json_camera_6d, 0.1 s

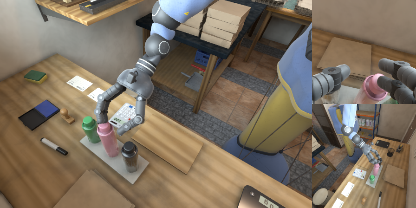R -129 57 517, -51 86 0, -85 -50 16, 44, tips 0 -34 177, 15 32 178, -15 33 178. Base. Camera 1572, 4 -65 -76
{"arm": {"position": [-0.129, 0.057, 0.517], "rotation": [-0.140, -0.079, -0.987, -0.849, -0.503, 0.161], "gripper": 0.044, "thumb": [0.000, -0.034, 0.177], "index": [0.015, 0.032, 0.178], "middle": [-0.015, 0.033, 0.178]}, "base": [0.000, 0.000, 0.000]}

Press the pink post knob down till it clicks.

{"arm": {"position": [-0.128, 0.065, 0.525], "rotation": [-0.139, -0.079, -0.987, -0.851, -0.501, 0.160], "gripper": 0.044, "thumb": [0.000, -0.033, 0.176], "index": [0.015, 0.032, 0.177], "middle": [-0.015, 0.033, 0.177]}, "base": [0.000, 0.000, 0.000]}
